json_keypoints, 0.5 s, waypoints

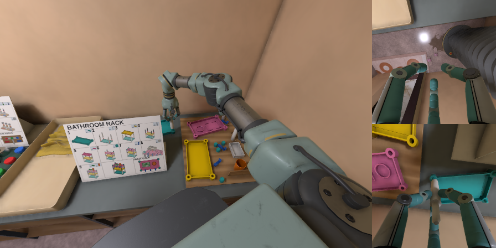R 654 -238 139, 0 0 -100, 69 73 0, 16, tips 0 -13 146, 15 9 146, -15 9 146. L 299 326 361, 0 0 -100, 0 -100 0, 34, tips 0 25 146, 21 -12 147, -21 -12 147. Base. Head -28 45. Camera 98 -37 674, 62 -33 -71, -47 -88 0
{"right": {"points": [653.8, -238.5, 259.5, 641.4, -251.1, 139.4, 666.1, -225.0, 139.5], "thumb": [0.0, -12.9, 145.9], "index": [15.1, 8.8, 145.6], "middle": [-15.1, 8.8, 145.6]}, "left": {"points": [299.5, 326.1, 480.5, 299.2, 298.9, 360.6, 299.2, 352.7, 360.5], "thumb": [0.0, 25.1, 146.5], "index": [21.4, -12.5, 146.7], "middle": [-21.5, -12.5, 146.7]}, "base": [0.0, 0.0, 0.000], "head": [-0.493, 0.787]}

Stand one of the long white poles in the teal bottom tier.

{"right": {"points": [649.3, -243.5, 241.4, 643.5, -251.1, 121.4, 657.2, -236.5, 121.4], "thumb": [0.0, 7.1, 133.9], "index": [-11.5, -5.7, 127.1], "middle": [11.5, -6.2, 127.1]}, "left": {"thumb": [0.0, 24.7, 146.6], "index": [21.8, -12.2, 147.1], "middle": [-21.8, -12.2, 147.1]}, "base": [0.1, 0.1, 0.000]}
